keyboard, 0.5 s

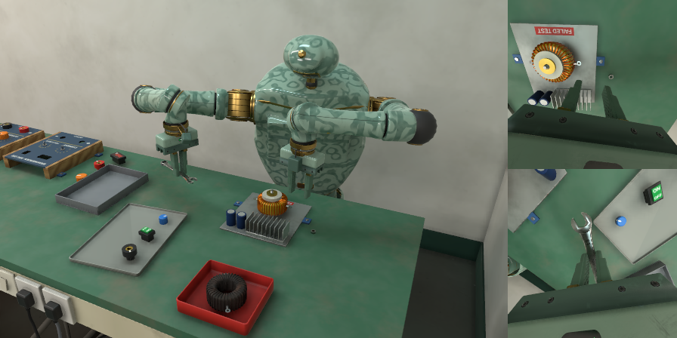R -213 563 1098, 0 100 0, -76 0 -65, 13. L 126 580 1014, -2 100 1, 80 2 -60, 39. Base. Camera 694, 0 45 89, 100 0 0

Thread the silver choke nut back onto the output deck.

R> x13 L> d37 f55 s33 i1 q25 x5
